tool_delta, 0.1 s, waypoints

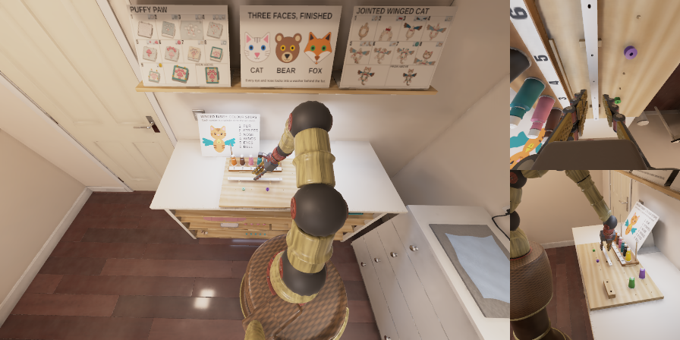R 9 861 614, -53 85 0, -2 -1 -100, 32. Base. Camera 1812, 0 80 61, 100 0 0

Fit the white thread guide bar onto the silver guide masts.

R504500507500500500500 B500500501
